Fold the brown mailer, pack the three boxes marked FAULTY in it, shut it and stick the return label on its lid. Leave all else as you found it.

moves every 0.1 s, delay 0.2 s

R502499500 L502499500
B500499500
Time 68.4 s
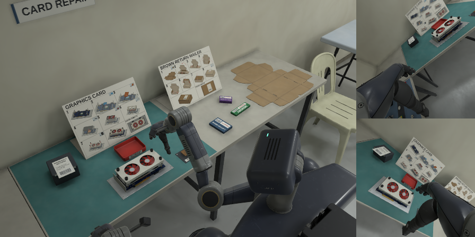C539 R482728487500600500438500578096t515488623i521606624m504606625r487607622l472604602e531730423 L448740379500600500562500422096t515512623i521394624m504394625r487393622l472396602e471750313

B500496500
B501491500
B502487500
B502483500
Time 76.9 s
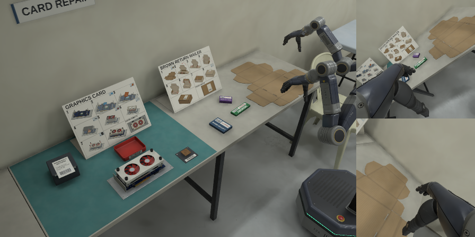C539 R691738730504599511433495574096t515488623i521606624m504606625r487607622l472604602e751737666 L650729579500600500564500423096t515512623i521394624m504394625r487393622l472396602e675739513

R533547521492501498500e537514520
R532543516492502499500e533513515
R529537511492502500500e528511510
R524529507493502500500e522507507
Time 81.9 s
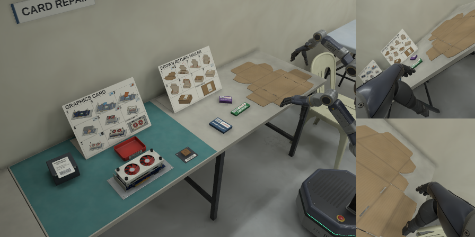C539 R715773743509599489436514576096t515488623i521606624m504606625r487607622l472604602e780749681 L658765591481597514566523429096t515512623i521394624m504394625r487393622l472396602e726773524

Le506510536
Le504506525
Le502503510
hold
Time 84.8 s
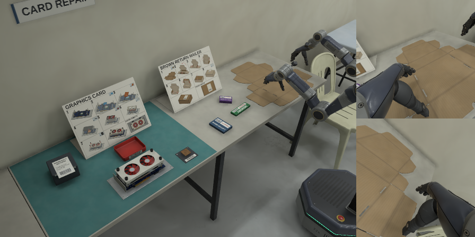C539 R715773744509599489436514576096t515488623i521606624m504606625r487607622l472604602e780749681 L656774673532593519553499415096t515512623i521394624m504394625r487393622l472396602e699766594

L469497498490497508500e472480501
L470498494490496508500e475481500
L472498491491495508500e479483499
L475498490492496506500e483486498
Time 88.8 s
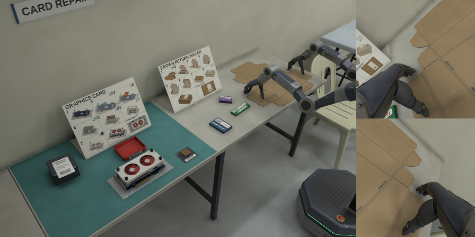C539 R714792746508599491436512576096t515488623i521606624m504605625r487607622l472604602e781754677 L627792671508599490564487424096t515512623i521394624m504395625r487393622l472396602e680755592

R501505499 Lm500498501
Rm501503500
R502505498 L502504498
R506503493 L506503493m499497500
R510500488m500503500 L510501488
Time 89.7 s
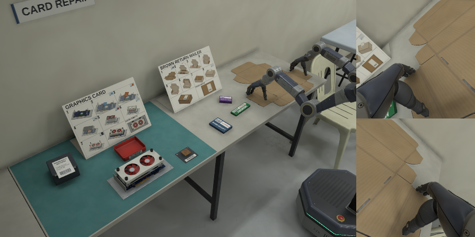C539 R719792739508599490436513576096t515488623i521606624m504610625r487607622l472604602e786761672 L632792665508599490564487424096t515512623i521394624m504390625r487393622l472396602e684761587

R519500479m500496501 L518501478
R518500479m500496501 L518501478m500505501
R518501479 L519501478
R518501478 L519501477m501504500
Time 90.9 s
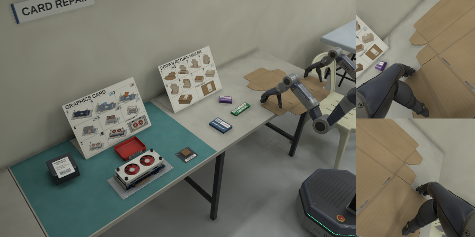C539 R736792720509599490436514576096t515488623i521606624m504604625r487607622l472604602e797773656 L648792645508599490564487424096t515512623i521394624m505395625r487393622l472396602e698774573

R484476490500486501500 L520467498509507506500m499500500
R479481483500479502500m500502500 L533472494514511510500m500499499
R476494477500474502500 L544485490518514513500
R476501475500472503500 L549492488520515514500
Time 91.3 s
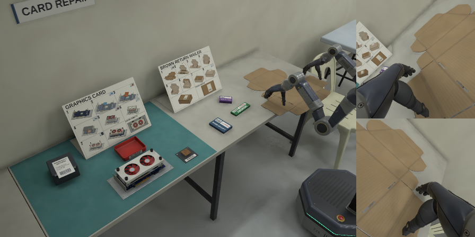C539 R730785716510599492421513560096t515488623i521606624m504606626r487607622l472604602e795771661 L657782645498600503556503417096t515512623i521394624m504395626r487393622l472396602e705777568

R476501476501472503500e498496506 L549493489521515515500
R475501476501473503500 L548493490521515515500
R475502477500473503500 L547493490520515514500
R477502478500475502500 L543494490519514514500
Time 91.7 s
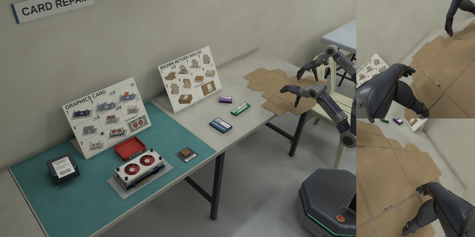C539 R720786706509599496404510527096t515488623i521606624m504606626r487607622l472604602e794770662 L675779642482593532535536413096t515512623i521394624m504394625r487393622l472396602e730780554

R480501480500477502500 L539495490518513513500
R482501481500479502500 L534501492515510511500
R484501484500482502500 L529509495512507509500
R485501486500484502500 L526516497509506507500e501485472
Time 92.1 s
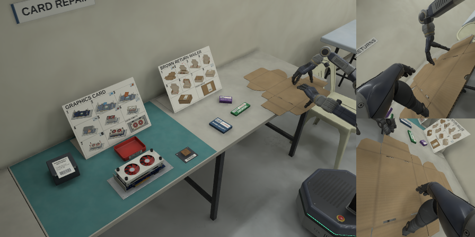C539 R709787696507600500401507485096t515488623i521606624m504606626r487607622l472604602e789767666 L695776639474574562505566425096t515512623i521394624m504394625r487393622l472396602e758767530

R486502486500485502500 L525520498508505506500e507488486
R485508485500483502500 L525530501507502506500e518490502
R485515484500482501500 L524540504506500505500
R490515488500487501500 L513529508504499504500
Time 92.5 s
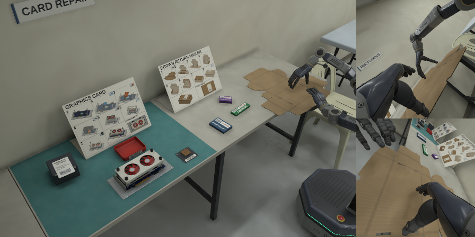C539 R702789690504600501408504460096t515488623i521606624m504606626r487607622l472604602e784764668 L707785638472563573493574433096t515512623i521394624m504394625r487393622l472396602e762761523

R496511495 L498510512502500502500
R500509499 L490501514
R501511499 L488499514
R501511499 L491491510
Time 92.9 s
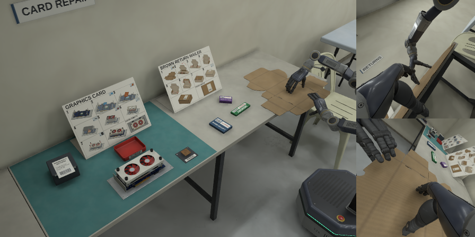C539 R699793687502600502414503449096t515488623i521606624m505606625r487607622l472604602e782763668 L708793643469558575491577437096t515512623i521394624m504394625r487393622l472396602e765762529

Rm499502501 L496480504
L498474501e489501489
Rm498502501 L498473501
Rm498503501 L495473504
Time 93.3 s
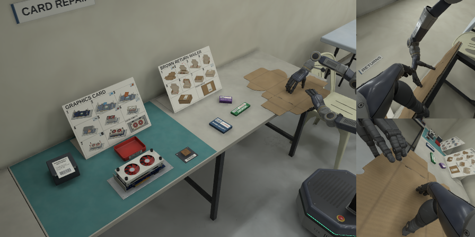C539 R699793687500600501414500449096t515488623i521606624m505605624r487607622l472604602e783764667 L705786646469559575491577436096t516514622i521394624m504394625r487393622l472396602e758766528

Rm498502502 L493474507t498496501
R502511499 L490476511500500500500t497494502
Rm499503502 L488478514t497492503
L488485515497500496500t496491503
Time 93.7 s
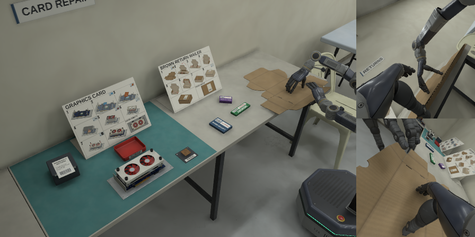C539 R699793687499600501414499450096t515488623i521606624m504606625r487607622l472604602e783764667 L703774649469559575491577436096t517518621i521394624m504394625r487393622l472396602e751769528

L487493515493499492500t496490503
L486498514491498490500t497489503
L484500516488497487500t498488503
L481502519486497484500t498489503
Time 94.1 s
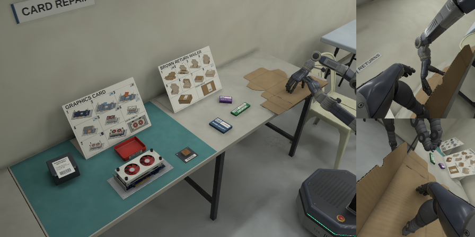C539 R699793687499600501414499450096t515488623i521606624m503607625r487607622l472604602e783764667 L698771655473566570498573431096t515516621i521394624m504394625r487393622l472396602e748774536

L478505519486495482500t499489503
Rm501500502 L477507518487494482500t499489503
Rm501499502 L477508517490493482500t500490503
L477510516493491482500
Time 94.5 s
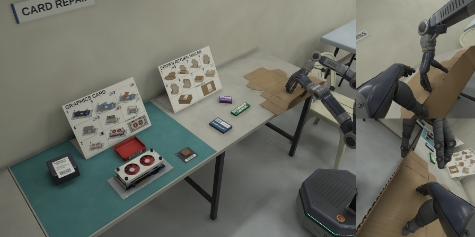C539 R699793687499600501414499450096t515488623i521606624m503609625r487607622l472604602e783764667 L690772662488583554518555419096t514512623i521394624m504394625r487393622l472396602e733780551

Rm501498501 L479514515495490485500t499493502
Rm502498501 L481516514498491489500t499494501
Rm502497501 L487504504499496488500t499496501
L497484490498504484500t499497501
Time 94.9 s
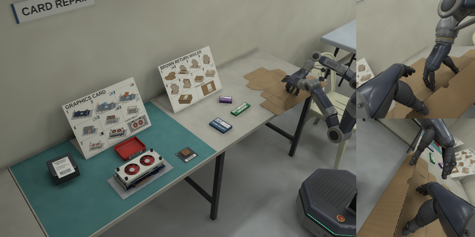C539 R698793687499600501413499450096t515488623i521606624m503608625r487607622l472604602e783764667 L680778669504590544543538418096t515508624i521394624m504394625r487393622l472396602e714780562

L493475482498510481500t499498500e470492507
Rm502496502 L479477480499513479500t499498500
L478485485500511483500t499500500
Rm502495502 L490492493t500504499
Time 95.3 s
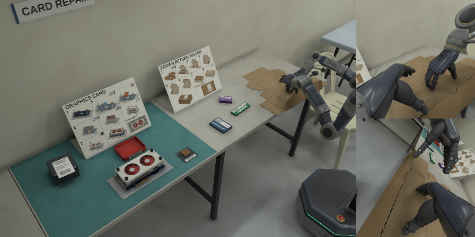C539 R698793687499600501413499450096t515488623i521606624m503609625r487607622l472604602e783764667 L677771664529587540544525414096t515508624i521394624m504394625r487393622l472396602e706778564

Lt501505499
hold
hold
Rm502495502 L500500500500500499500t500501500
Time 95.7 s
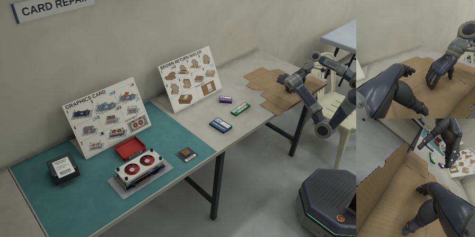C539 R698793687499600501413499450096t515488623i521606624m504608625r487607622l472604602e783764667 L673768661541583538540521411096t515511623i521394624m504394625r487393622l472396602e698775566

R503507497501501495500 L497500499500500498500
R505498494501505495500m502494503 L487500497499499492500
R507490489500510496500 L476499494497499485500
R509491484500518498500 L471499492496499482500
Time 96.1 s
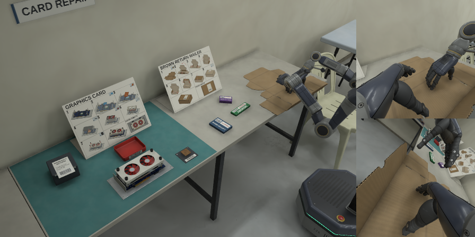C539 R698793687500600501412500452096t515488623i521606624m504608625r487607622l472604602e783764666 L672768661543582537541519411096t515512623i521394624m504394625r487393622l472396602e698775566

R510497480500524500500m499502499 L472499492497498483500
R510504479500524503500m499504498 L473499493497498483500
R509509483502519507500m499504498 L472500493496499483500
R507508489508510513500 L472501493496499483500
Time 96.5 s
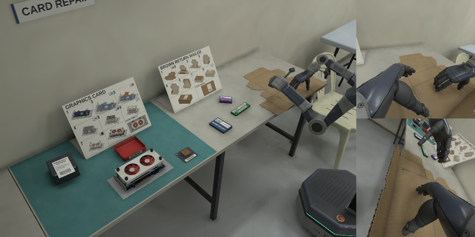C539 R702792678500600500401500484096t515488623i521606624m505604627r487607622l472604602e791773655 L659768658565567534546501411096t515512623i521394624m504394625r487393622l472396602e687769569

R505504493515502517500 L472501493496498483500
R506504494518499518500 L473500493496498483500
R506504495519498519500 L475502494497498483500
R506503495519498520500t503502501 L483511499500499483500
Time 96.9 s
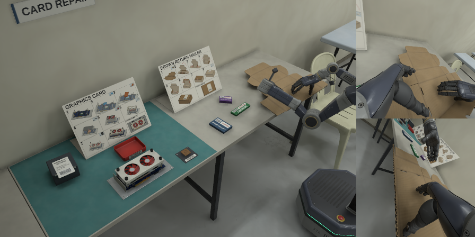C539 R704793675477595520403478490096t513486622i521606624m504607625r487607622l472604602e803780636 L647767655581549532545482413096t515512623i521394624m504394625r487393622l472396602e677761572

R505503496518498518500 L496516506502501484500
R503503499511499510500t504503501 L516510517502505491500
L532501527501508498500
R501503502t504503501 L538498532500508500500
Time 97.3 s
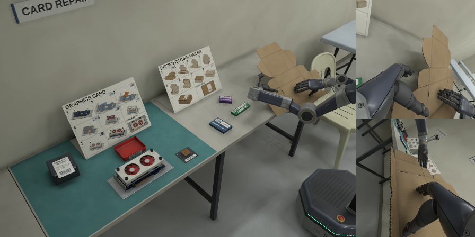C539 R705792674456580540410461480096t514486622i521606624m504607625r487607622l472604602e812780618 L645771657591530530538475411096t515512623i521394624m504394625r487393622l472396602e673756577

R500503501500500500500t503504502 L535497528499507500500
R498502501499502494500m499499500 L521495514499504500500
R496501502498502488500 L508494502
R495500504499501485500 L501500499
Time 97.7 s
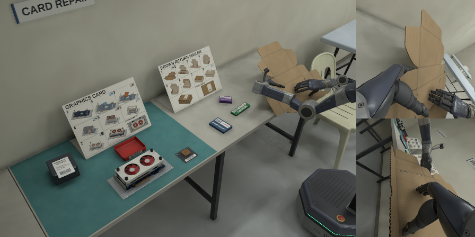C539 R705792674458581541409462481096t515487623i521606624m504607625r487607622l472604602e812780618 L658770668593530521529474408096t515512623i521394624m504394625r487393622l472396602e676757583

R496502506502498482500t499500500 L499506501
R495504511504491480500t498498500 L499512503
R494506514505485479500 L500516502i502504501
R494509515504482483500m500503501 L502518499501501501500i502505502
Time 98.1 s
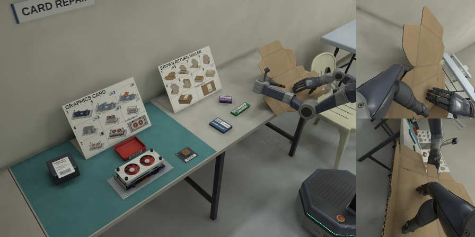C539 R704790676477588542404486476096t516489623i521606624m504604624r487607622l472604602e804780635 L658772669593529521529473408096t515512623i520390623m504394625r487393622l472396602e676756584

R495512514502482489500 L504516497i502507503
R498515510499488495500m500506501 L507510494i502509504e502506493
R501515506497495499500m500506501 L510505491502501502500i502511504
R501512503498499499500 L511504489506502508500i502511504
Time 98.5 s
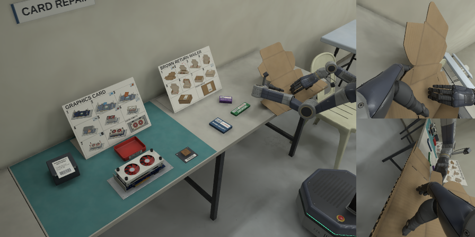C539 R701792680478589540411500453096t515488623i521607624m504604625r487607622l472604602e798777646 L658779668593530521529474408096t515512623i520388622m504394625r487393622l472396602e677757584

Ri501497501 L511503489511502513500i502510503
Rt501501501m500499500 L510504490513502516500i501509503
Ri502496502m500498500 L511504489512502517500
L514503486509500516500
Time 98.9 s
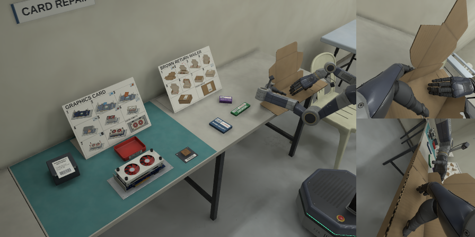C539 R701794681476590537413497451096t514487622i520608623m504609626r487607622l472604602e798777647 L662781664587542525531492405096t515512623i521394624m504394625r487393622l472396602e683765576

Rt502502500i502495502m500499499 L517503484506498514500
L516504484502499510500i502507502
Rt503503501i501496502 L512505488500501506500
R501506502 L498503502501506504500
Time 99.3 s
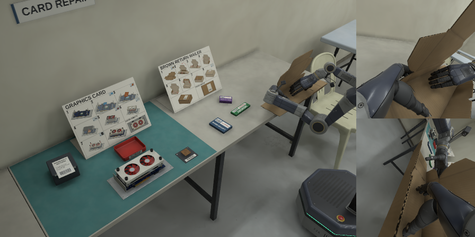C539 R701794681476590537413497451096t514486622i522607624m504607625r487607622l472604602e798777647 L667783658576557531533507406096t515512623i521395624m504393625r487393622l472396602e694773569

Rt503504502i500494502 L485502514504511504500i501506502m500501501
L479506519507514506500i500504501
R501506502t504504501 L482509517509513508500
Rt504504501i500493502 L490506510506508505500i499501500
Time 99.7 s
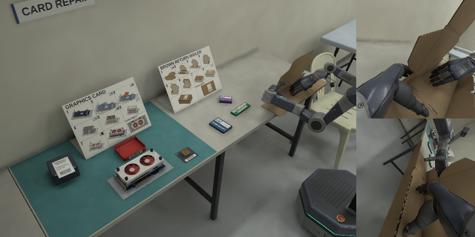C539 R701794681476590537413497451096t514487622i522607624m504607625r487607622l472604602e798777647 L663785661576560526522513403096t515512623i523398625m504394625r487393622l472396602e689770572

L497502502502503502500i499501500
Rt504505502 Li499502500
Ri500492503 Li499504501
Rt505505502
